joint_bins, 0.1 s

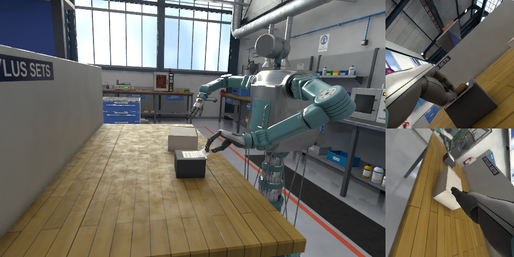R joints 113 79 -121 124 83 -35 -15, 432 -280 110, 20 -7 -98, 54 84 5, 30, tips 56 104 74, 27 144 97, 4 153 101. L joints 77 74 -117 119 -51 -58 130, 512 329 94, 77 -4 -64, -64 3 -77, 0, tips 15 -41 123, 21 -53 125, 4 -54 125. Torso joints 356. Base. Camera 767 1153 365, -21 -95 -21, -98 21 5

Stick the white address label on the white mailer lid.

128 127 128 127 128 128 128 78 128 128 128 128 128 128 128 128 128 133 133 132 134 136 133 121 1 127 129 128 128 128 128 128 128 128 128 128 128 128
